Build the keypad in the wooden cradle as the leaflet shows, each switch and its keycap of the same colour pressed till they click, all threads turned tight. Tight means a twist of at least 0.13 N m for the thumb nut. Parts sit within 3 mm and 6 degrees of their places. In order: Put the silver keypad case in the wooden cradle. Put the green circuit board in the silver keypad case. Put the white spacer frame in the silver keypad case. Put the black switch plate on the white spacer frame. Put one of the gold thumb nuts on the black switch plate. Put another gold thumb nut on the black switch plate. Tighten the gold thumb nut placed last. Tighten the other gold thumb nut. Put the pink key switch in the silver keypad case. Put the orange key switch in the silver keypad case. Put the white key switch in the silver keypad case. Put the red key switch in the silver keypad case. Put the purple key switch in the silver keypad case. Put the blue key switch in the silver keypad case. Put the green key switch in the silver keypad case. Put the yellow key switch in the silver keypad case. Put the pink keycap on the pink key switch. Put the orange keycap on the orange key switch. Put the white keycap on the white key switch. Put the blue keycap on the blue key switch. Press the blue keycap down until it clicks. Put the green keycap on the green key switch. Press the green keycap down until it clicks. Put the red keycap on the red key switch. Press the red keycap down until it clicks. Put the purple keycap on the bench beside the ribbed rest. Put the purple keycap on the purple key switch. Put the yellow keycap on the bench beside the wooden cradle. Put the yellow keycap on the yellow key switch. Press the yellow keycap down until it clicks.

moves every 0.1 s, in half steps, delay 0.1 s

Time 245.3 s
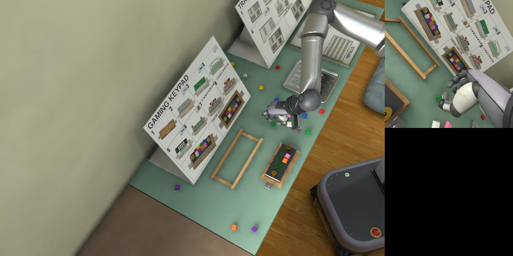C558 R540808449500600499412500548005t514526591i515553591m505536562r492534555e586739508

R478498630502480500500
R478498628500482500500
R478498628500482500500
R478500630500482500500
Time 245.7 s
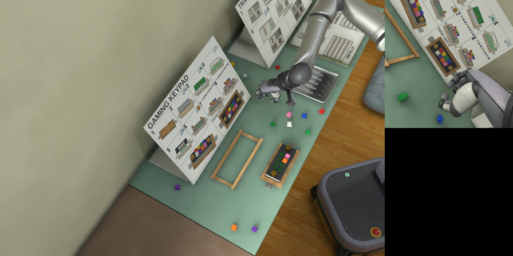C558 R536808472500600499407501537005t514526591i515553591m505536562r492534555e603746525

R476500628502482500500
R470500627502482502500
R459500621502482502500
R444508604500486500500
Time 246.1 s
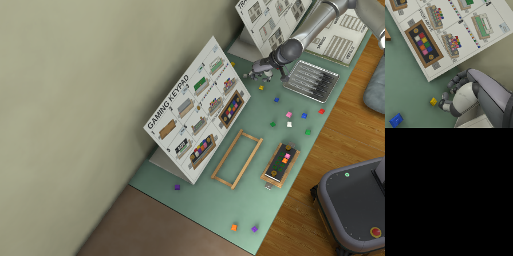C558 R531808495500600499404500527005t514526591i515553591m505536562r492534555e617755532

R433518582
R445536549
R465550524502500502500
R486550508502500502500
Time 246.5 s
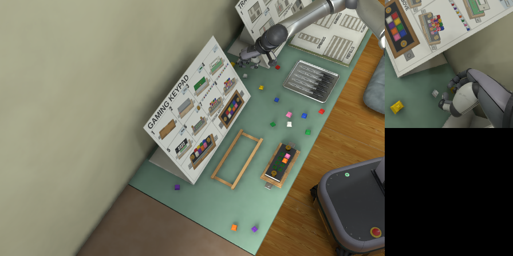C558 R521812509501600499402501522005t514526591i515553591m505536562r492534555e612752530

R497538504
R500520498
hold
hold
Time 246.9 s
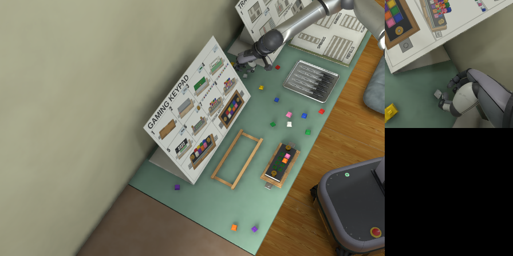C558 R520819509500600500402500522005t514526591i515553591m505536562r492534555e611752530

hold
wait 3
R503504496
R505512497
R505518497
